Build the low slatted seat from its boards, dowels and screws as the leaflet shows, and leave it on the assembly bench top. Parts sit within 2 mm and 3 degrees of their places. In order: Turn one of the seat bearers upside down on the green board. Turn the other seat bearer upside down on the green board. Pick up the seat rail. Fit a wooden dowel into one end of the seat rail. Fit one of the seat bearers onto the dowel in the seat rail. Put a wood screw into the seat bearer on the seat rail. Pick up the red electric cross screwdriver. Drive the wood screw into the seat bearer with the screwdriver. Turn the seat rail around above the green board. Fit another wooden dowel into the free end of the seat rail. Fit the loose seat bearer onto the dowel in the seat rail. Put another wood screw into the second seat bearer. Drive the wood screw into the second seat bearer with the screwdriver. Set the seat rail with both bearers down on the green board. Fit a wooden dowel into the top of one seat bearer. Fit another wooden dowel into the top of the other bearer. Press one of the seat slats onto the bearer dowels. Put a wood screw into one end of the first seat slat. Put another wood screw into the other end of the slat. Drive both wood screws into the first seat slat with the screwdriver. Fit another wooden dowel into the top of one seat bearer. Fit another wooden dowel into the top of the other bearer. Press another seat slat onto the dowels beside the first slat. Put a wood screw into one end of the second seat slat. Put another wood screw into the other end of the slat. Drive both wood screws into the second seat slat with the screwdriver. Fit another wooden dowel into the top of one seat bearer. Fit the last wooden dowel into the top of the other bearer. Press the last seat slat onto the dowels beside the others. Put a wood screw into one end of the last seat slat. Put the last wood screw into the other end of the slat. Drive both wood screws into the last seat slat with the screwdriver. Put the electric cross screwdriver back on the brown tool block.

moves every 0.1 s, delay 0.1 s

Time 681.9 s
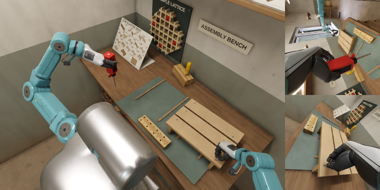C550 R591700320496600495479504598000t515537625i524552625m507552625e593653228 L459625406549561562422500562036t515479624i524428626m506429625e374645375

R500505500
R500505500
R500505500
R500505500
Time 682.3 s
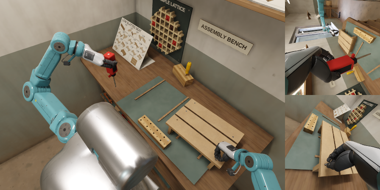C550 R591702320496600495479504598000t515537625i524552625m507552625e593654228 L459625406549561562422500562036t515479624i524428626m506429625e374645375

R500505500
hold
hold
hold
